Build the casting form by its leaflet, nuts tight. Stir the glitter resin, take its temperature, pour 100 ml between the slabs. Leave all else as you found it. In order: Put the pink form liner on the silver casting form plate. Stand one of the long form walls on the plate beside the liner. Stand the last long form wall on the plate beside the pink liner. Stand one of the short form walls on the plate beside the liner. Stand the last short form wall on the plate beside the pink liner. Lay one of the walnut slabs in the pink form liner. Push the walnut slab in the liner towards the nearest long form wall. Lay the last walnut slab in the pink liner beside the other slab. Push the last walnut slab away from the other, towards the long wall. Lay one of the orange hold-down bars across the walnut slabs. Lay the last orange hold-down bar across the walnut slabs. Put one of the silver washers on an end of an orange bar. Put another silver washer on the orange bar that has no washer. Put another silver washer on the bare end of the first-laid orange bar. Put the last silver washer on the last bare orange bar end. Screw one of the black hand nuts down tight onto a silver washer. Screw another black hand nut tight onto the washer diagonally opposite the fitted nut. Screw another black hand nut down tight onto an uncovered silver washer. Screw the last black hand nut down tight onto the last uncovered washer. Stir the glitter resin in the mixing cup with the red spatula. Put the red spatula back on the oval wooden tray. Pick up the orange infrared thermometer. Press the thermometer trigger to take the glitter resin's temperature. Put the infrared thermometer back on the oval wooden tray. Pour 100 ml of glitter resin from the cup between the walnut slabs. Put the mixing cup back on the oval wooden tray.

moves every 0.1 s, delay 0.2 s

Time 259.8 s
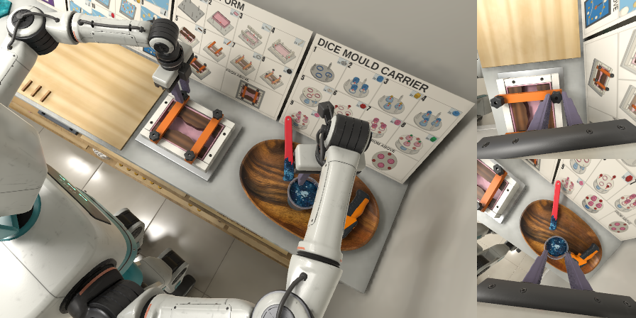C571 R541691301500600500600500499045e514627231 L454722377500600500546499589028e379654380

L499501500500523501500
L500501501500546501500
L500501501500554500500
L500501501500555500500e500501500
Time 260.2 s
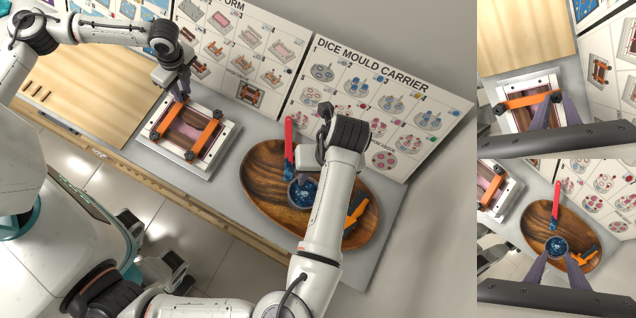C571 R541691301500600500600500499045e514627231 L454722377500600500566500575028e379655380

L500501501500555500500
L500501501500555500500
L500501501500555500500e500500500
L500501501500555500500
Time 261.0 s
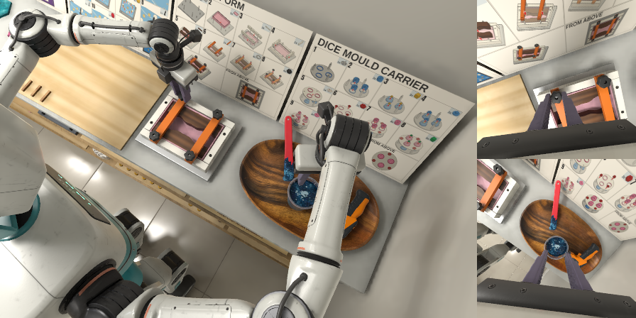C571 R541691301500600500600500499045e514626231 L454722377500600500569500428028e379656380

L501501501501555500500e502499499
L501501501501555500500
L501501501500555500500
L501501500500555500500e501498500
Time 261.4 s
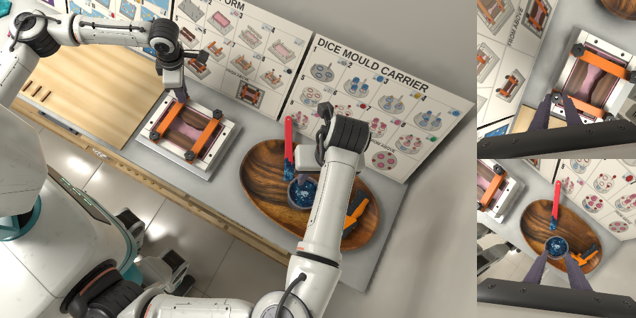C571 R541691301500600500600500499045e514627231 L454722377500600500493500400028e379656380

L501501500501555500500
L501501500500555499500
L501501500500555500500
L501501500500555500500e498500500
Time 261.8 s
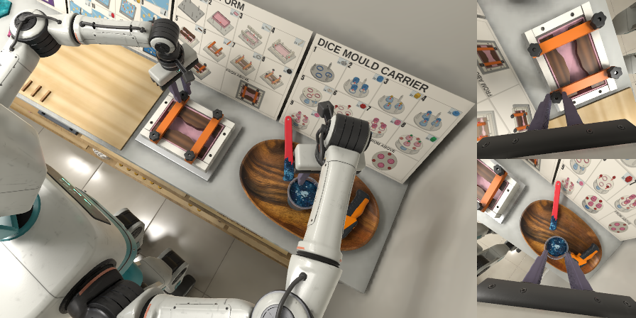C571 R541691301500600500600500499045e514626231 L454722377500600500421500438028e380656380

L500501500500555499500
L500501500500555500500
L500501500500555500500e501501500
L500501500500555500500
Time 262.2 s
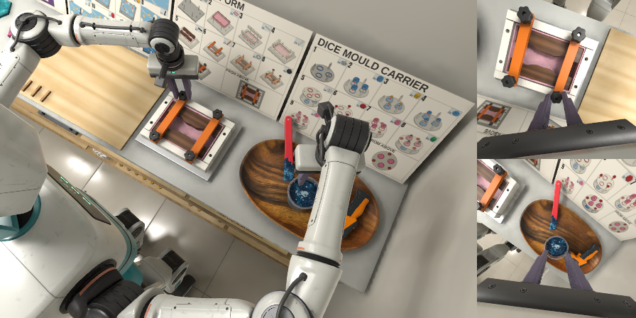C571 R541691301500600500600500499045e514627231 L454722377500600500401500516028e379657380

L500501500500555500500
L500501500500551500510e500498500
L500500500500531500500
hold
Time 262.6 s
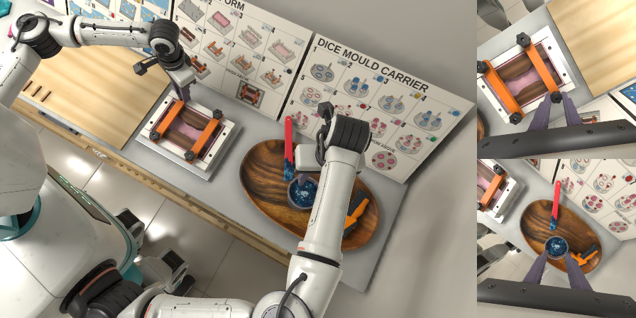C571 R541691301500600500600500499045e514627231 L454722377500600500445500584028e379658380

L500500500500499500500
L500500500500494500500
L500500500500476500500
L500500500500456500500
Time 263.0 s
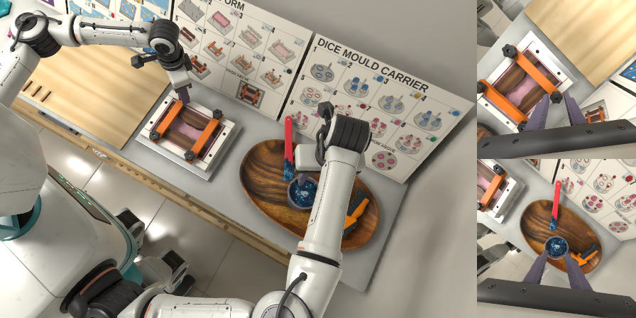C571 R541691301500600500600500499045e514627231 L454722377500600500459500591038e379657380

L500500500500447500500
L500499500500446500500e499498500
L500499500500445500500
L500500500500445500500
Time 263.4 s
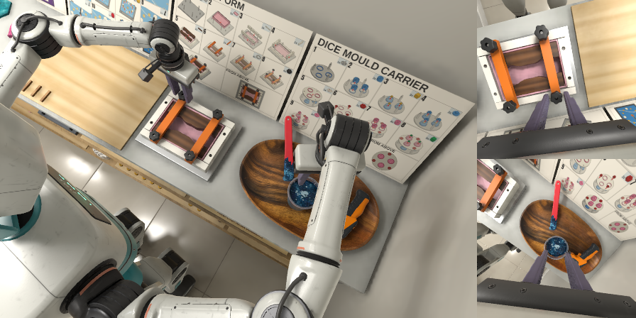C571 R541691301500600500600500499045e514627231 L454723377500600500412500548038e380658380

L500501500500446500500e499498500
L500500500500446500500
L500499500500446500500
L500500500500446500500
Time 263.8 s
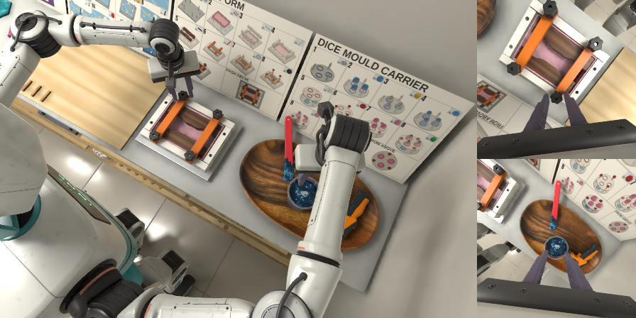C571 R541691301500600500600500499045e514627231 L454722377500600500405500468038e379657380

L500500500500445500500e500499500
L500500500500445500500
L500500500500446500500e499497500
L500501500500446500500
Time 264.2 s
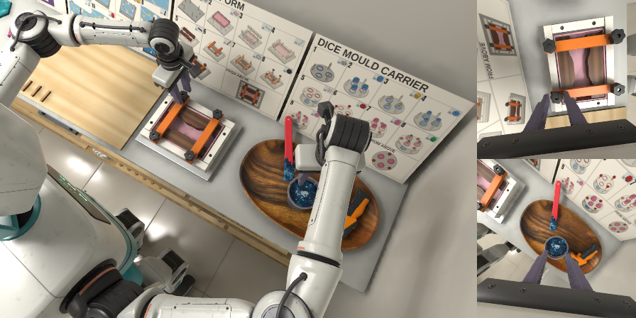C571 R541691301500600500600500499045e514626231 L454722377500600500460500409038e379657380

L500500500500446500500
L500500500500446500500e499499500
L500500500500445500500
L500500500500445500500
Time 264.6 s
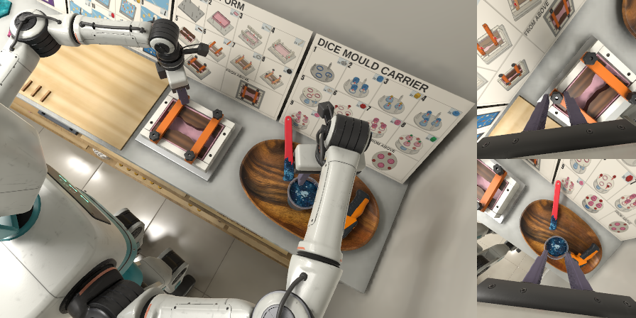C571 R541691301500600500600500499045e514626231 L454722377500600500539500408038e379656380

L500500500499446500500e499499500
L500500500500446500500
L500500500500446500500e498497500
L500500499500446499500
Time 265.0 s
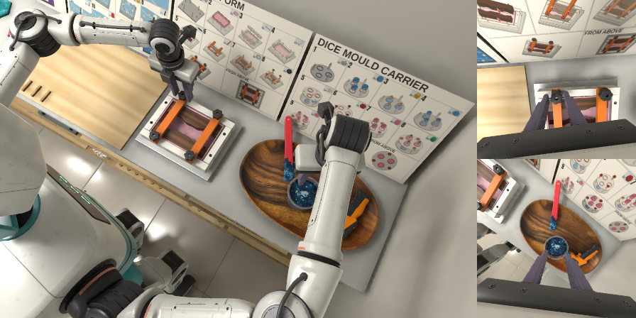C571 R541691301500600500600500498045e514626231 L454722377500600500594500467038e379656380

L500499500500445500500
L500500500500445500500e499499500
L500500500500446500500
L500500500500450500462
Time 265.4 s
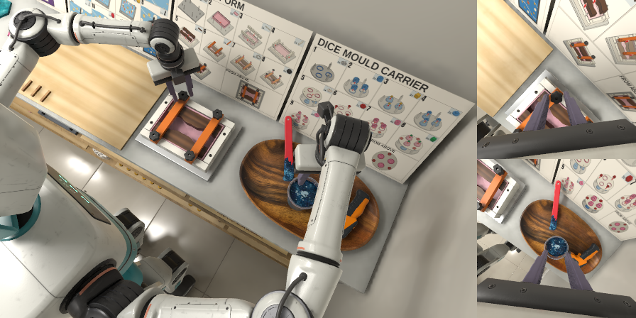C571 R541691301500600500600500499045e514627231 L454722377500600500588500547038e379655380

L500500500500468500500e499498500
L500500500500487499500
hold
hold
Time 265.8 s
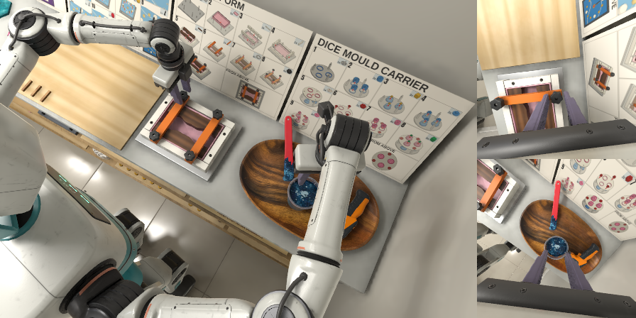C571 R541691301500600500600500499045e514626231 L454722377500600500547500588038e380655380

hold
hold
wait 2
L500500500500523501500
L500500500500546501500
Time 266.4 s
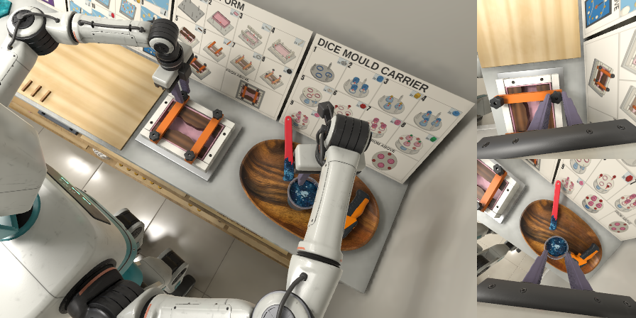C571 R541691301500600500600500499045e514626231 L454722377500600500546500589028e379655380

L500500500500554500500e500501500
L500500500500555500500
L500500500500555500500
L500500500500555500500e500500500
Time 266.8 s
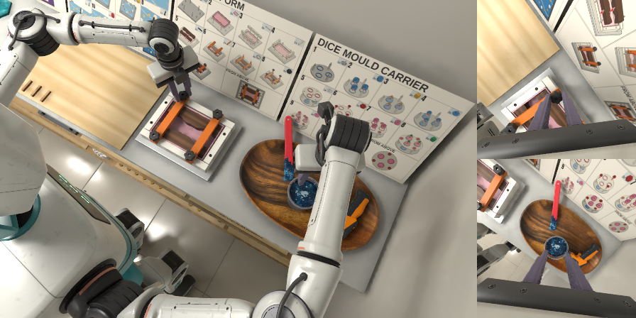C571 R541691301500600500600500499045e514626231 L454722377500600500590500543028e379655380

L500500500500555500500
L500500500500555500500
L500500500500555500500e500500500
Re500502499 L500500500500555500500
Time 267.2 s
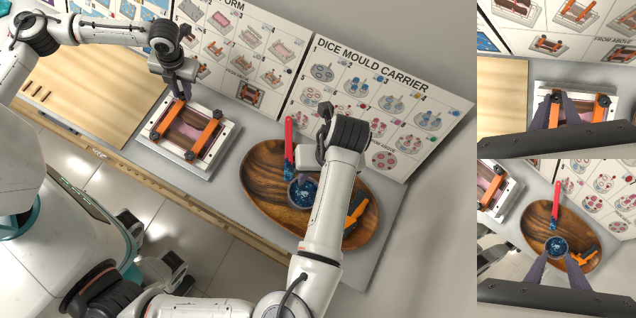C571 R541691301500600500600500499045e514626231 L454722377500600500592500462028e379656380

L500500500500555500500e499500500
L500500500500555500500
L500500500500555500500
L500500500500555500500e499500500
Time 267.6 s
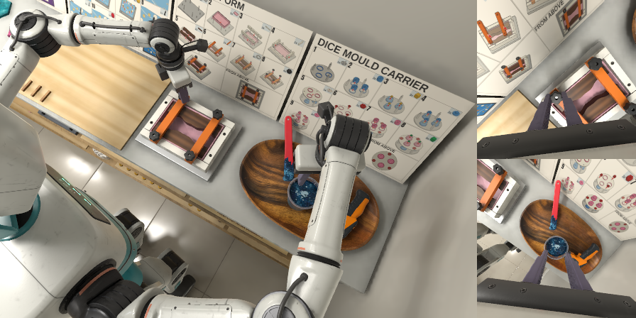C571 R541691301500600500600500499045e514627231 L454722377500600500534500406028e379656380

L500500500500555500500
L500500501500555500500
L500500501500555500500e498500500
L500500501500555500500
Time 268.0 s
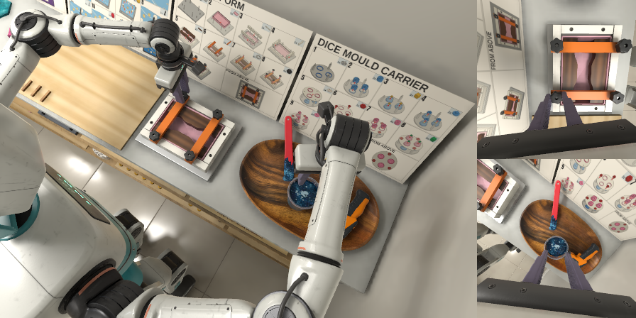C571 R541691301500600500600500499045e514626231 L454722377500600500453500412028e379657380

L500500501500555500500
L500500501500555500500e499498500
L500500501500555500500
L500500501500555500500
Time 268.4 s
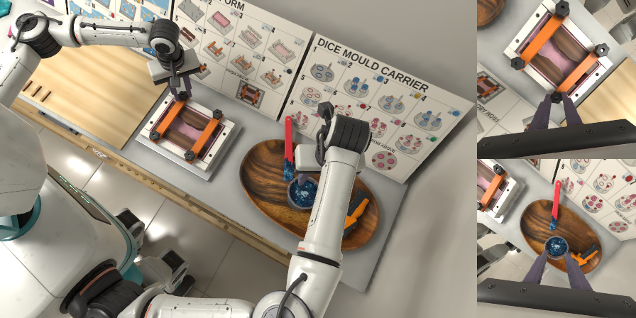C571 R541691301500600500600500499045e514627231 L454723377500600500403500475028e380657380

L500500501500555500500
L500500501500555500500e500498500
L500500501500555500500
L500500501500551500510
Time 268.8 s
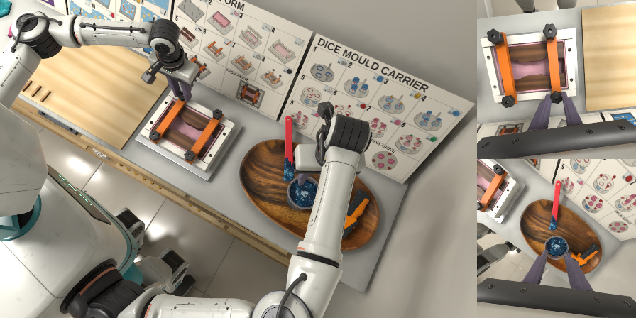C571 R541691301500600500600500499045e514627231 L454723377500600500416500555028e379657380

L500500501500531500500
L500500501500509500500
L500500501500499500500
L500500500500493500500
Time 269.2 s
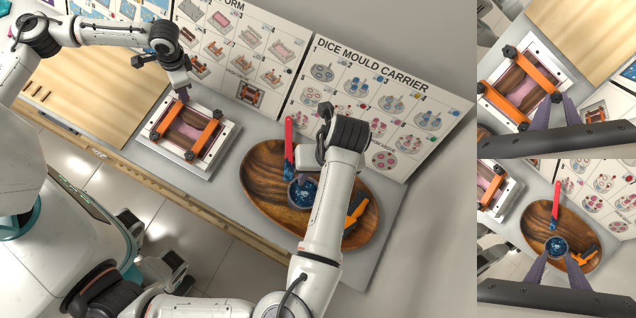C571 R541691301500600500600500499045e514627231 L454723377500600500461500592028e379657380

L500500499500475500500
L501500499500456500500e499499500
L501500500500448500500
Re499499500 L500501500500446500500e500498500
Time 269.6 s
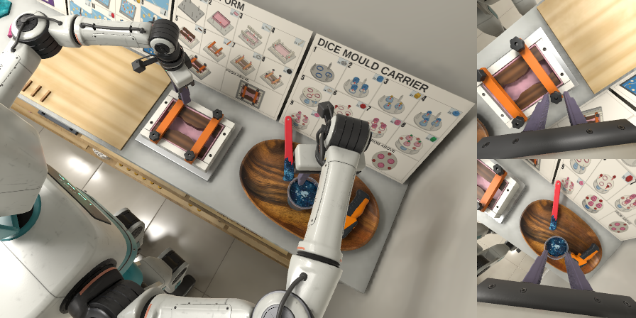C571 R541691301500600500600500499045e514627231 L454723377500600500438499579038e379658380

L499502500500445500500
L500499500500446500500
L500499500500446500500e498497500
L500500499500446500500
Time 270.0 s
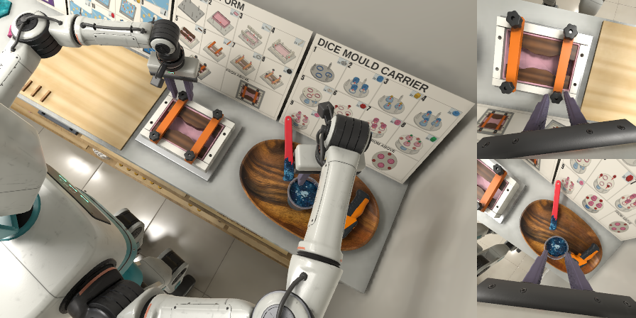C571 R541691301500600500600500499045e514626231 L454723377500600500400500508038e379657380

L500500500500446500500
L500500500500445500500
L500500500500445500500e499498500
L500500500500446500500
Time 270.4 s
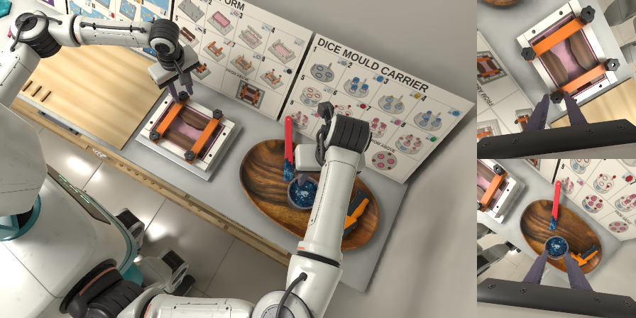C571 R541691301500600500600500499045e514626231 L454723377500600500426500433038e379657380

L500500500500446500500
L500500500500446500500e499499500
L500500500500446500500
L500500500500445500500
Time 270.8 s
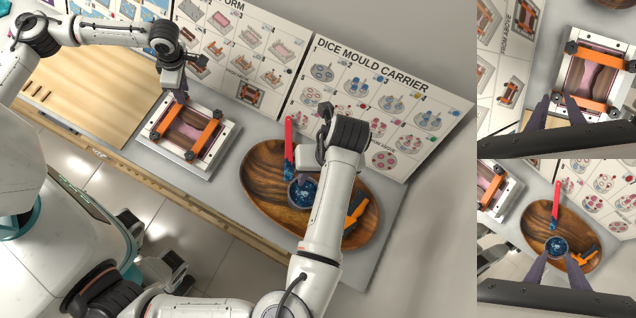C571 R541691301500600500600500499045e514626231 L454723377500600500499500400038e379657380

L500500500500445500500e499499500
L500500500500446500500
L500500500500446500500e499498500
Re501504499 L500501500499446500500
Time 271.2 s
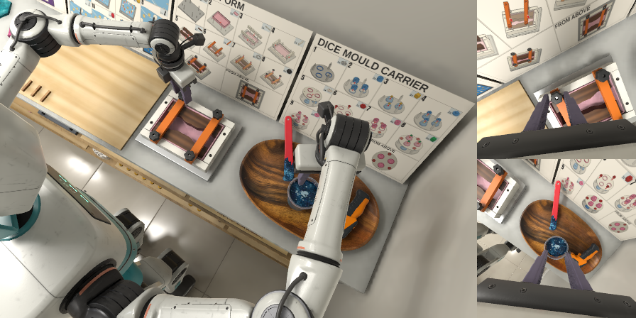C571 R541691301500600500600500499045e514626231 L454723377500600501573501432038e379656380

L500500500500446499500e500496500
L500500500500445500500
L500499500500445500500
L500500499500446500500
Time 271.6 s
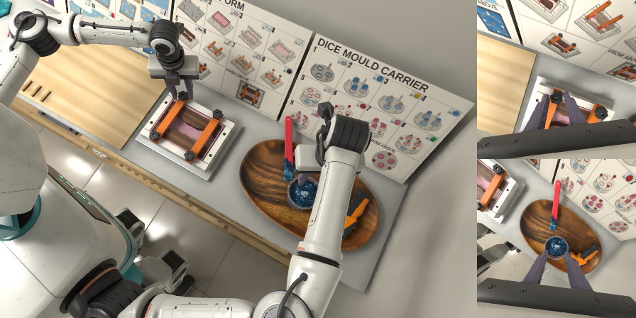C571 R541691301500600500600500499045e514627231 L454723377500600501600500507038e379656380

L500500500500446499500e498497501
L500500500500449499462
L500500500500468500500
L500501500500488500500
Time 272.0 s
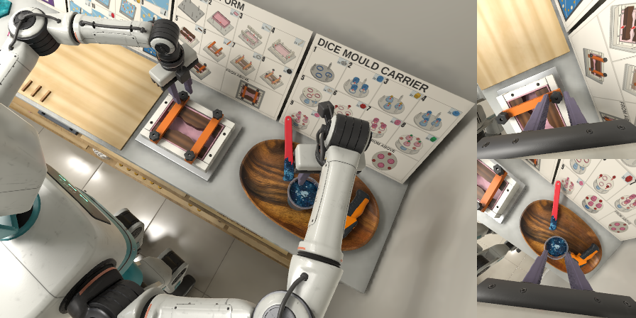C571 R541690301500600500600500499045e514627231 L454722377500600500563500578038e379655380

L500500500500497500500
hold
hold
hold
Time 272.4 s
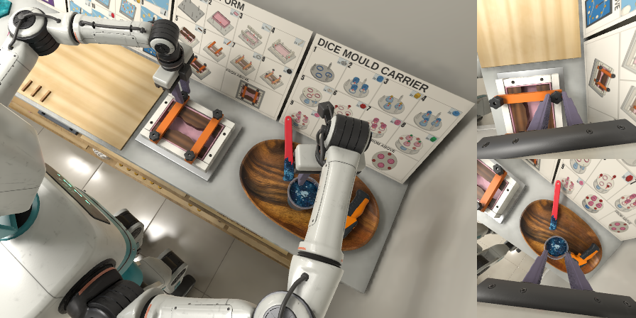C571 R541691301500600500600500499045e514626231 L454723377500600500546500589028e379655380

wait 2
L500500501500523500500
L500500501500546500500
L500500501500554500500
L500500501500555500500e499498500
L500500501500555500500
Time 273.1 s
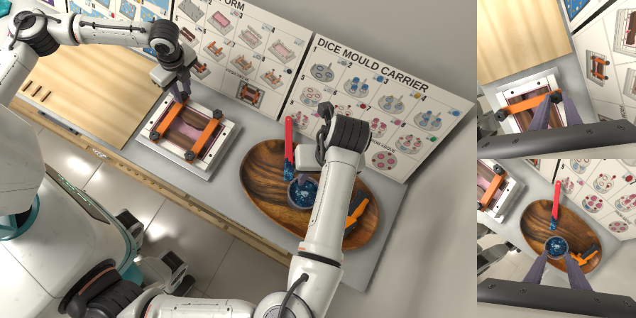C571 R541691301500600500600500499045e514626231 L454723377500600500573500568028e379656380

L500500500500555500500
L500500500500555500500
L500500500500555500500e500500500
L500500500500555500500
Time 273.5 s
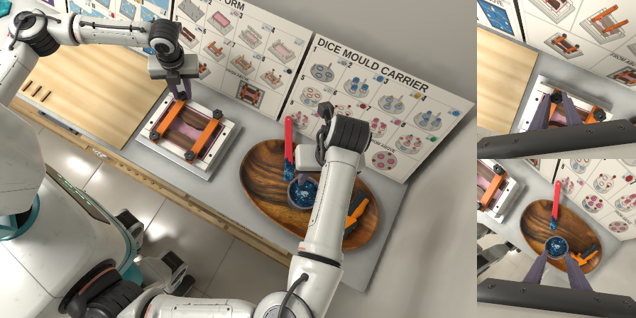C571 R541691301500600500600500499045e514626231 L454723377500600500600500492028e379656380

L500500500500555500500
Re499500500 L500500500500555500500e500499500
L500500500500555500500
L500500500500555500500
